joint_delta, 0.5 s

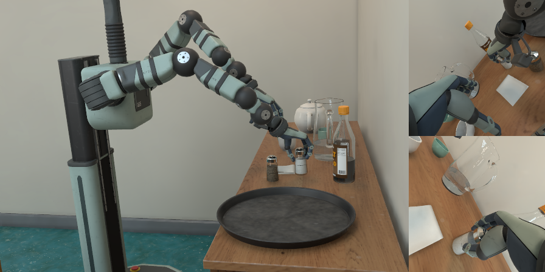R joints 110 -16 -22 64 -30 5 4, 692 -87 870, 15 7 -99, 88 44 17, 29, tips 13 18 104, 18 58 105, 3 61 105, -11 54 102. L joints 138 -6 33 94 32 -7 9, 573 29 966, 0 0 -100, -100 0 0, 81, tips 13 10 103, 18 -89 104, 3 -89 105, -11 -90 102. Torso joints 692. Camera 772 -1502 1295, -26 94 -23, 97 25 -8

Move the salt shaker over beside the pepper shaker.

R494522558501536491450485t500518495i499490498m500493498r500498499 L501500500500500499500500
